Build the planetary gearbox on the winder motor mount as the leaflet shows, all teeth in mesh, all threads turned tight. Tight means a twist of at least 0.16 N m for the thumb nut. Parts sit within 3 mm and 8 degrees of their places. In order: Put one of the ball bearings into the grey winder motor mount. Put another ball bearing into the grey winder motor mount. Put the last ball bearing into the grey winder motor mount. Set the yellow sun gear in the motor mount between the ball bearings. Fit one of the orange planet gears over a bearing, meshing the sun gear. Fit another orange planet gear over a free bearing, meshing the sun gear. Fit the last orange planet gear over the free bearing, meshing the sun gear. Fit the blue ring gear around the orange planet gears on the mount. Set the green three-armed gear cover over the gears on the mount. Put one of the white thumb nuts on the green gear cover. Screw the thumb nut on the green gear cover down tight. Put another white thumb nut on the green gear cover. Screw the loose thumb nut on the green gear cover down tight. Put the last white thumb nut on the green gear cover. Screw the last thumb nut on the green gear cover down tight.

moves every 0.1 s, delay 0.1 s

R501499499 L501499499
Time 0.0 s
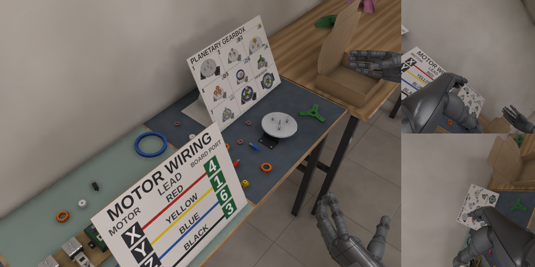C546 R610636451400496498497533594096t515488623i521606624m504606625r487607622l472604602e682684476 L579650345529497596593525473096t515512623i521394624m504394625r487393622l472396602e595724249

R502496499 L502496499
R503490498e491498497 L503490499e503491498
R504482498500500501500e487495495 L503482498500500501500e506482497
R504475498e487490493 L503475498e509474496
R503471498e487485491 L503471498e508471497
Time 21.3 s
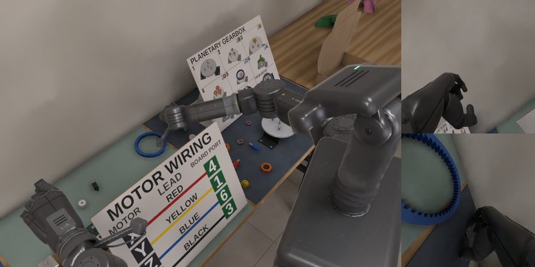C546 R480739496538582543426500567020t517523606i517572608m506544575r490540566l479539560e556674456 L427653348442567547543574448019t516477606i517429608m506457574r490460566l479461560e472654235

hold
Rt500505500i500495500
hold
Ri500495500
R501499500i500495500
Rt500501500i500495500
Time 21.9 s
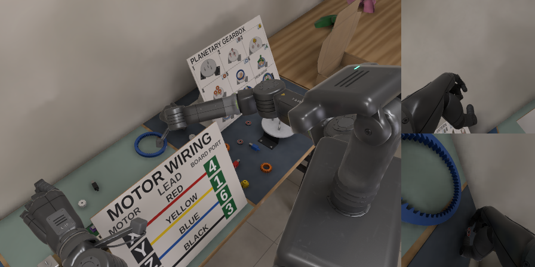C546 R480739496538582543426500567013t517527606i517568608m506544575r490540566l479539560e555674456 L427653348442567547543574448019t516477606i517429608m506457574r490460566l479461560e472654235

Rt501501500i501495500
Rt501503500i501495500
Rt500503500i500495500
Rt500504500i501495500
Rt500501499i500498499m500500499r500500499
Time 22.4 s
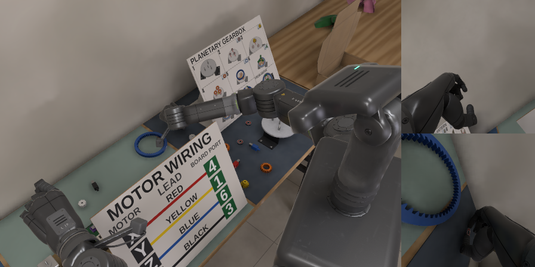C546 R480739496538582543426500567008t518529606i518562608m506544574r490540566l479539560e555674456 L427653348442567547543574448019t516477606i517429608m506457574r490460566l479461560e472654235

Rt500504498i501495497m500500497r500500497l500500498
hold
Rt500506498i501493497m500500497r500500497l501500497
Rt501507497i502492496m500500497r500500497
Ri502491496m500500497r500500497l501501498
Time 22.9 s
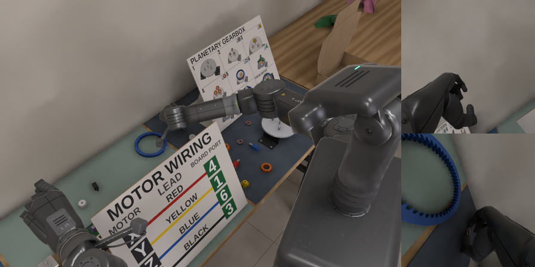C546 R480739496538582542426500567008t517530607i518562608m506544571r490540563l479539557e555674456 L427653348442567547543574448019t516477606i517429608m506457574r490460566l479461560e472654235

Rt501508497m500500497r500500497l500500498
hold
Rm500500497r500501497l500500498
R501498500
R501496500m500500497r500501497l500501498
R501490500
R501482500t500506497i500493497m500501498r500501498l500501498
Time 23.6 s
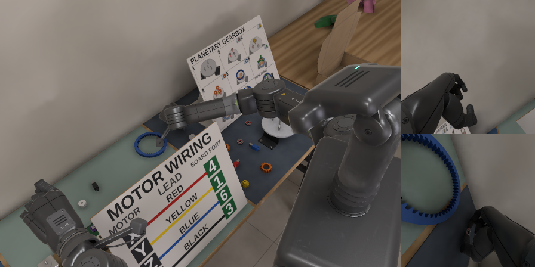C546 R480738496538582542426500567008t518530607i518562608m506544565r490541558l478540553e556674457 L427653348442567547543574448019t516477606i517429608m506457574r490460566l479461560e472654235

R501471500t500503498i500495498
R501462499r500501500l500501500
R501454497500499501500m500500501
R501449494500498502500
R500449487499495505500e515479511
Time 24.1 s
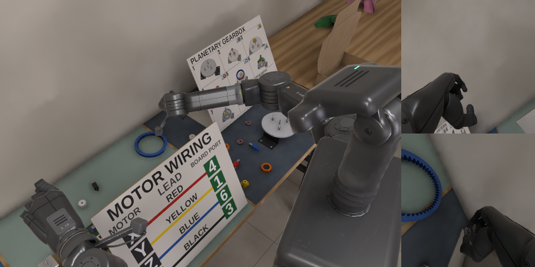C546 R480722495537582543425499566008t518530607i518562608m506545564r490542557l478542552e558669460 L427653348442567547543574448019t516477606i517429608m506457574r490460566l479461560e472654235

R500452481499492509500e520481511
R500458474499490512500t500504498r500500501e524486510
R500461469499488514500t500505497i501494497r499500500e528489509
R499463466498487515500t500506497i501493497m500500499
R499463466498486516500r500501499l500500499
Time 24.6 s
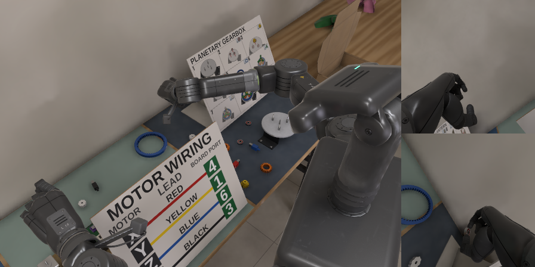C546 R479701484515587546417486554008t518530607i518562608m506545564r490542557l478542552e568661465 L427653348442567547543574448019t516477606i517429608m506457574r490460566l479461560e472654235

R499463466498486516500t500507496i502492496
R500464467499486516500t500508496i502491496m500500499r500501499
R500464467498486516500
R500464467498486516500t500507496
R499464467498487516500t500508496
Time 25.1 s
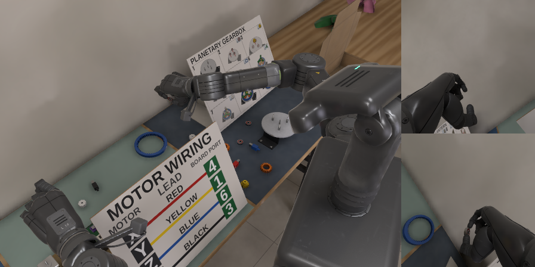C546 R477684468481588543413465535008t518530607i518562609m506545563r490543556l478542551e580658467 L427653348442567547543574448019t516477606i517429608m506457574r490460566l479461560e472654235

R498464467499487516500i501491495
R498464467499486516500t500506497i501493497r500500499
R499464467498486516500t500503498i501495498e516492501
R499465468498486516500t500504497m500500501r500500501
R499466468498486516500l501500501
